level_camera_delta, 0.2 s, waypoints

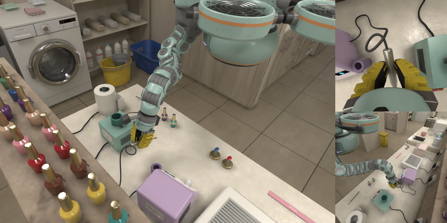R -76 627 553, -25 93 -27, -69 2 72, 15. Camera 732, 3 65 76, 100 -5 0

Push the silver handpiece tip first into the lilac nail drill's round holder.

R516471491478499525497
